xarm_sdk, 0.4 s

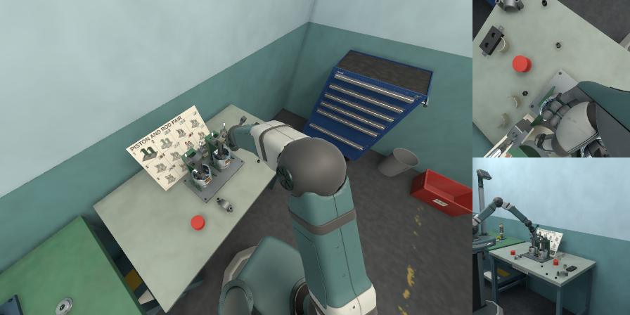R 371 607 234, 17 90 -40, 17 -43 -89, 24, tips 15 27 125, 24 66 125, 7 67 126. Base. Head 40 55. Camera -5 220 841, 44 37 -82, 64 -77 0
arm.set_servo_cartesian([371.0, 607.0, 233.9, -114.4, -13.2, -4.6])
arm.set_gripper_position(217)
arm.move_thumb(15.5, 27.0, 124.5)
arm.move_index(23.9, 66.3, 125.5)
arm.move_middle(6.6, 66.6, 125.7)
base.move(0.0, 0.0, 0.0)
head.move(40.0, 55.1)

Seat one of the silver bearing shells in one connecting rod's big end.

arm.set_servo_cartesian([370.6, 588.4, 226.8, -114.5, -13.2, -5.0])
arm.move_thumb(15.7, 27.2, 124.6)
arm.move_index(24.0, 66.2, 125.8)
arm.move_middle(6.7, 66.4, 125.6)
base.move(-0.1, 0.0, 0.0)
